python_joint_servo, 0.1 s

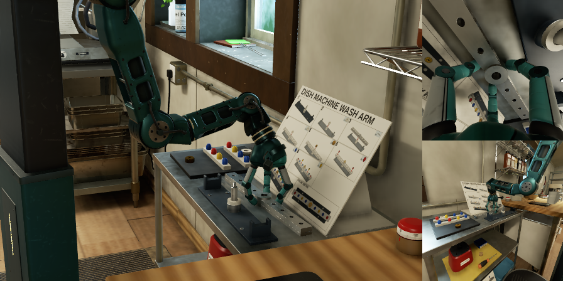R joints 3 9 93 -36 -83 -117, 456 -85 19, 0 -1 -100, -38 92 0, 53, tips 0 -34 152, 31 18 152, -30 17 152. Torso joints 778. Base. Camera -443 -1240 621, 51 81 -29, 85 -53 1
arm.servo_j([0.053, 0.154, 1.621, -0.629, -1.455, -2.047])
arm.gripper.move(0.053)
arm.move_thumb(0.000, -0.034, 0.152)
arm.move_index(0.031, 0.018, 0.152)
arm.move_middle(-0.030, 0.017, 0.152)
torso.move(0.778)
base.move(0.000, 0.000, 0.000)

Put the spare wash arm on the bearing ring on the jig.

arm.gripper.move(0.047)
arm.move_thumb(0.000, -0.030, 0.152)
arm.move_index(0.032, 0.018, 0.152)
arm.move_middle(-0.025, 0.015, 0.152)
